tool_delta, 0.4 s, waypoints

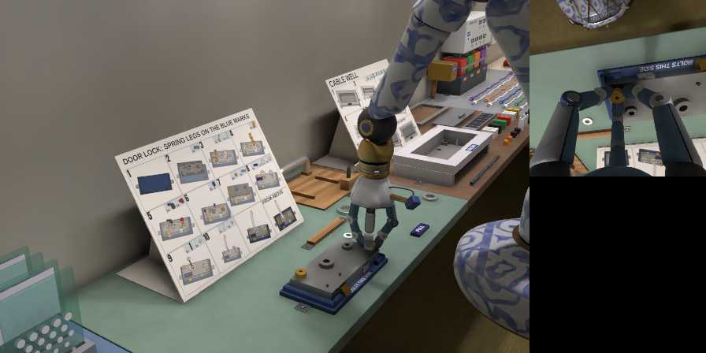R 204 554 1043, -1 100 -1, -96 -1 -28, 15, tips 0 -16 146, 13 8 146, -14 8 146. Base. Camera 1426, -1 36 93, 100 2 0

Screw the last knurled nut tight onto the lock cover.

R502499502501500599486t500511495i491491494m511490494 B500500500
